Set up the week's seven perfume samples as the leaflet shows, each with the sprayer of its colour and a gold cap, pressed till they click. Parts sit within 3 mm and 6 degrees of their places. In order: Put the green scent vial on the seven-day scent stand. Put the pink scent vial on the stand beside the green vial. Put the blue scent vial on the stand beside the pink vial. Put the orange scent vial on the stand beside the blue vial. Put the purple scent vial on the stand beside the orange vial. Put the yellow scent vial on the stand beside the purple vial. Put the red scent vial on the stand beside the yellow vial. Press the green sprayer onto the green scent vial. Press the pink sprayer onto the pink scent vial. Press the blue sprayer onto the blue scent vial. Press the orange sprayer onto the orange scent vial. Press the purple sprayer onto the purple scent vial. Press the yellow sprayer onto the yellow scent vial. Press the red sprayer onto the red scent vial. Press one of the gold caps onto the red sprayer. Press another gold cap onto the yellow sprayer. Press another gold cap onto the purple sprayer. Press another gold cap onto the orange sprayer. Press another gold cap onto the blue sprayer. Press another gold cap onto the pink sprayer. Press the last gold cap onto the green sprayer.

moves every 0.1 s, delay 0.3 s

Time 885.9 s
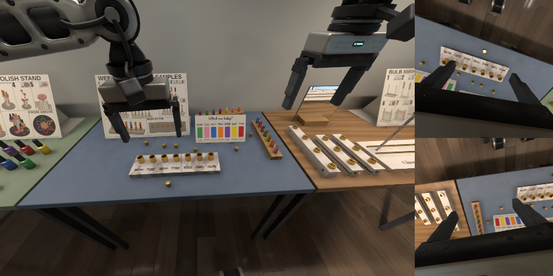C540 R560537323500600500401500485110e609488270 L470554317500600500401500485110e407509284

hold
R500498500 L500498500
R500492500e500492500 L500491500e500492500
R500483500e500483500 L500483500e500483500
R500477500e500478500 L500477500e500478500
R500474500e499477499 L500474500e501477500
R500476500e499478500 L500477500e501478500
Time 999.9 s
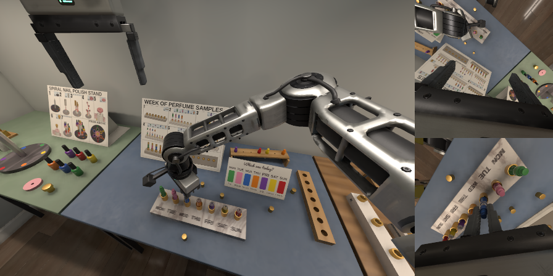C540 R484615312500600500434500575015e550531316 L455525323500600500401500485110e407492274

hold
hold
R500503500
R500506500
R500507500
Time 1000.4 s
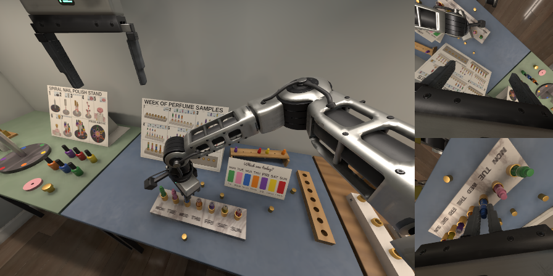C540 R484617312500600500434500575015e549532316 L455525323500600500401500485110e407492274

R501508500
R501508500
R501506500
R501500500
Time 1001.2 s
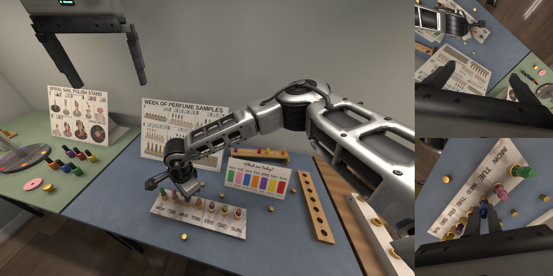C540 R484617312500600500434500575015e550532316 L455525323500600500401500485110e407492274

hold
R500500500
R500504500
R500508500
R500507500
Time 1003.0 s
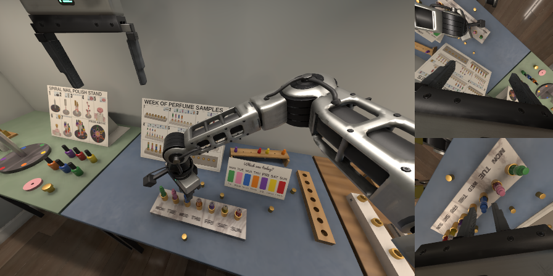C540 R486610313500600500436500577032e554527316 L455525323500600500401500485110e407492274

R549496526500518500500
R548496525500518499500
R548495525500519499500
R548495526500519500500
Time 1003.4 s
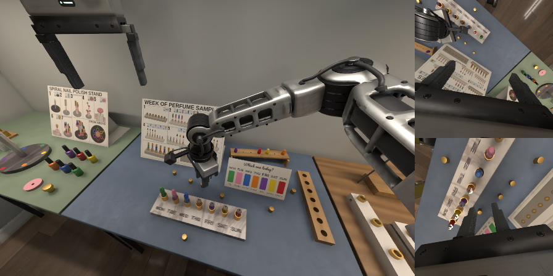C540 R503604322499600500456500590032e573523314 L455525323500600500401500485110e407492274

R548496526500518500500
R548496526500518499500
R548497526500518499500e526498485
R547498526500518500500
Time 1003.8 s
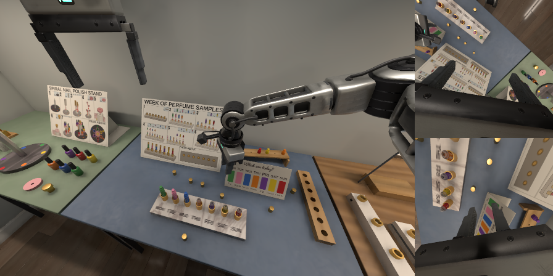C540 R525602333499600500483500599032e590522308 L455525323500600500401500485110e407492274

R547500526500519500500
R548503525500519499500
R548506525500518499500
R548509524501518500500
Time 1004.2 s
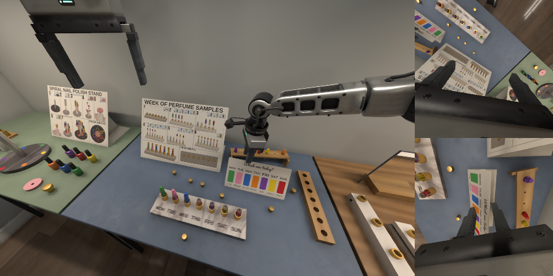C540 R546601344500600500511500599032e601523301 L455525323500600500401500485110e407492274

R548511524501518500500
R547513523500518499500e502505498
R546514522500518499500
R542513521501517500500
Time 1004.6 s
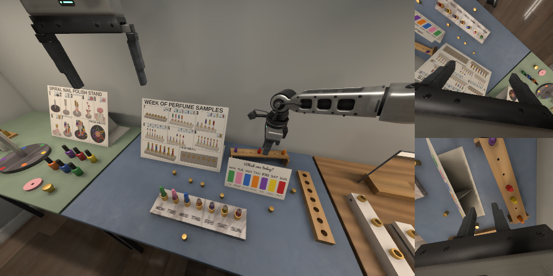C540 R567604355500600500539500592032e605527298 L455525323500600500401500485110e407492274

R537512518501515500500
R528512514500511499500
R518512509500507499500
R510509505501504500500
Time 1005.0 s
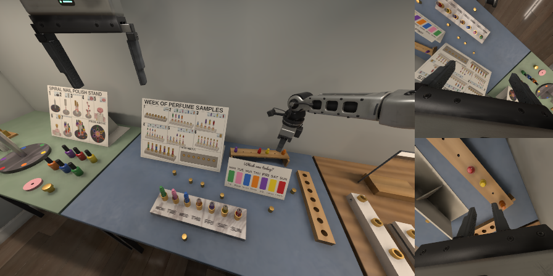C540 R587610364500600500562500579032e604531299 L455525323500600500401500485110e407492274

R504503502
R501500501
hold
hold
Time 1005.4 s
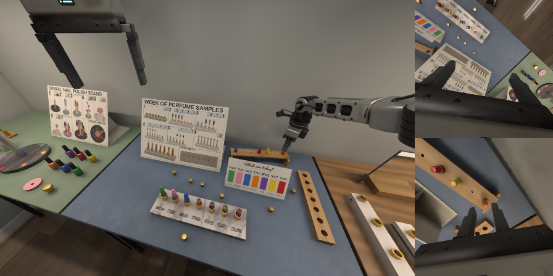C540 R594614368500600500569500572032e602534300 L455525323500600500401500485110e407492274

hold
R500510500
R501519500
R501520500
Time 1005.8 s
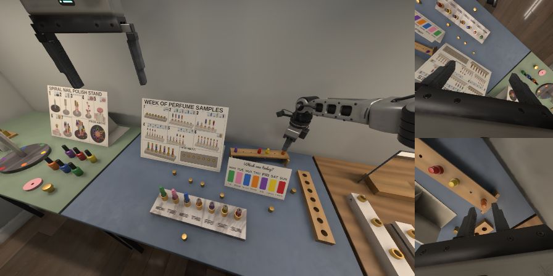C540 R594614368500600500569500572032e602534300 L455525323500600500401500485110e407492274

R500515500
R500510499
R500506500
hold
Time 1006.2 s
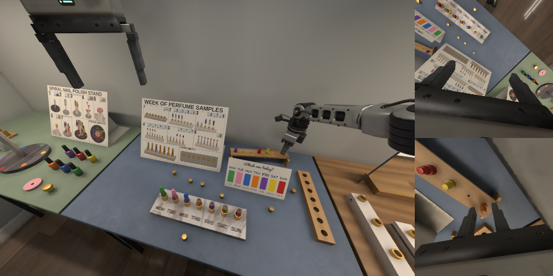C540 R595622368500600500569500572032e600538302 L455525323500600500401500485110e407492274

hold
hold
R500500500500500500468
hold
hold
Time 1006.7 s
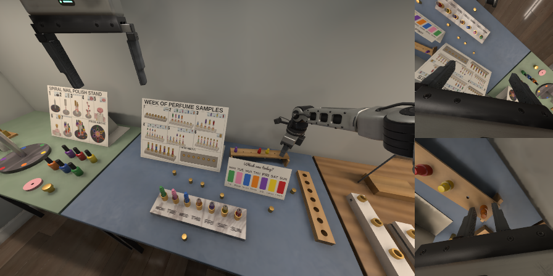C540 R595623368500600500569500572032e600539302 L455525323500600500401500485110e407492274

hold
R500494500
R500485500
R500476500
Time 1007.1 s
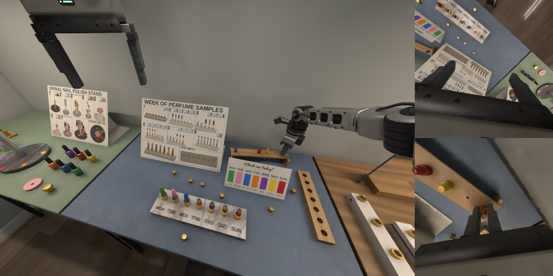C540 R595623368500600500569500572015e600539302 L455525323500600500401500485110e407492274

R500470500
R495469497499502500500
R485471491499506500500
R474474485500510500500e510480490
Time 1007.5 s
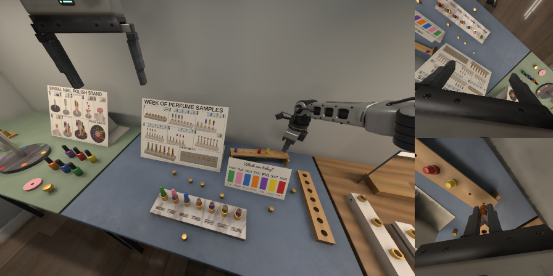C540 R595614368500600501569499572015e603534300 L455525323500600500401500485110e407492274

R464476480500514500500e507479492
R458478476499516500500e504482494
R455480475499517500500e502487496
R454482475500518500500e500490498
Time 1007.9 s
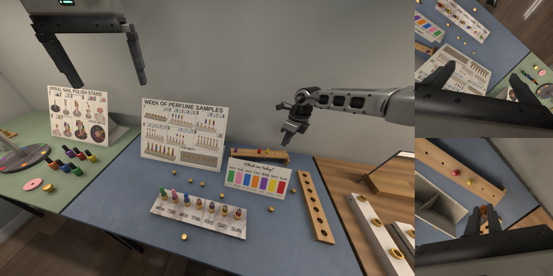C540 R584602362500600501579499561015e606526297 L455525323500600500401500485110e407492274

R454483474500518501500e496488501
R454486473499518501500
R453491472499518500500
R453495472500518500500
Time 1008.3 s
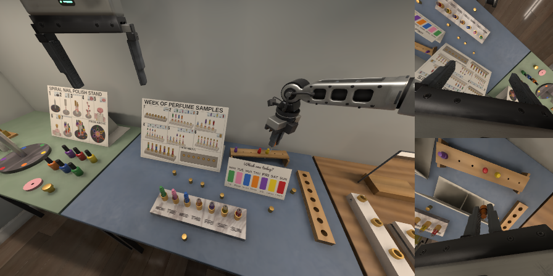C540 R564593351500600501592499539015e606520295 L455525323500600500401500485110e407492274

R453498472500518501500
R453502472500518501500
R453505471499518500500e473492516
R454507471499518500500e468492517
